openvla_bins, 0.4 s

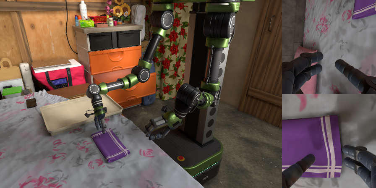R -241 212 1180, 3 93 37, -54 -30 79, 46, tips 0 -32 145, 12 31 146, -12 31 146. L 39 174 828, -83 56 1, 45 65 61, 20, tips 0 19 146, 12 -18 146, -12 -18 146. Base. Camera 1192, 0 -91 -41

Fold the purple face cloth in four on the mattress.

128 139 133 128 128 127 93 128 128 128 128 128 128 128 128 128 128 128 128 128 128 128 40 128 128 128 128 128 128 128 128 128 128 128 128
